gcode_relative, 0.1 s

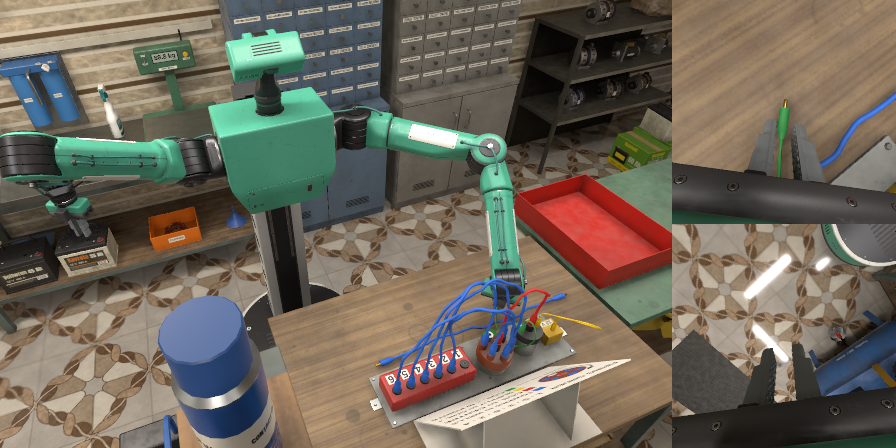R -38 -617 240, 1 0 -100, 50 87 0, 17. L 545 536 42, -35 35 -87, 71 70 0, 17. Base. Camera 1214 -220 1128, -72 25 -65, 35 93 -3

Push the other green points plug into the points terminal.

T2 G91 G1 X-1.4 Y1.6 Z-5.8 A0.1 B0.0 C0.4 S16.6
